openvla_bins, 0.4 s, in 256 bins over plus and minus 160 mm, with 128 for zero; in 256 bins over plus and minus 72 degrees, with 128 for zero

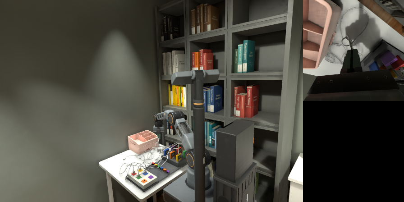R 72 331 1592, 6 98 18, 98 -3 -17, 3. Base. Camera 762, -6 -98 -18

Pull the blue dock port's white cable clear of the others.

104 92 121 140 118 125 2 128 128 128
